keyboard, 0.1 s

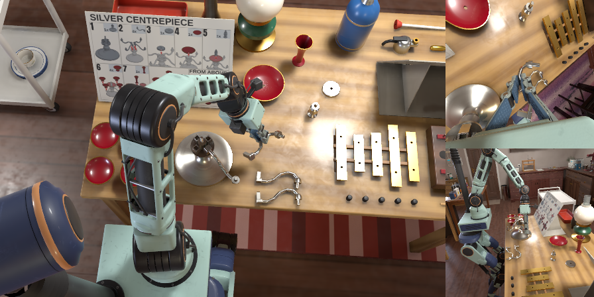R 114 1247 500, 39 92 -7, 86 -40 -32, 8. Base. Camera 1381, 0 94 35, 100 -1 0

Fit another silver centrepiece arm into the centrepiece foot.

> a6 r4 w4 k2 q2 l3 x2
